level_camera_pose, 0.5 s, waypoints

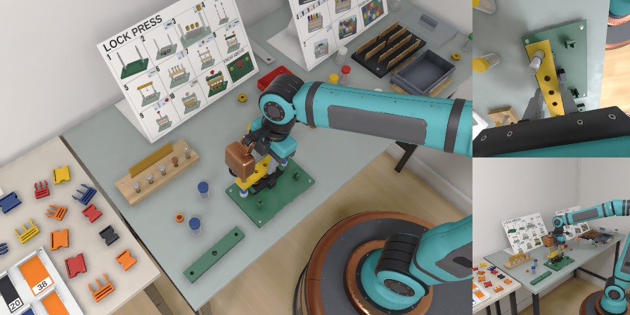R 74 860 527, -11 99 -9, 65 0 -76, 32. Camera 949, 0 84 54, 100 0 0
R518715382489599491565500424032

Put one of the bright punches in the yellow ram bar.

R518715382489599491565500424047
